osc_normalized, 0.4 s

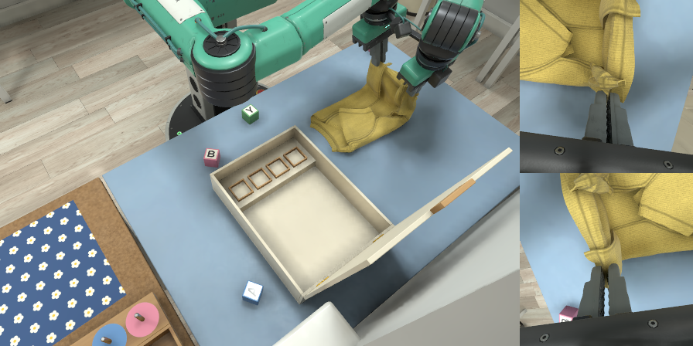R 472 164 885, 14 23 -96, -5 -97 -24, 6. L 588 165 881, -14 23 -96, 4 97 23, 2. Camera 882 -466 1474, -43 30 -85, 56 83 1

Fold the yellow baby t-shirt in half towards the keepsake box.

[-0.008, -0.171, 0.006, 0.053, -0.008, 0.000, 0.93, -0.003, -0.165, 0.004, 0.050, -0.003, -0.002, 0.97]
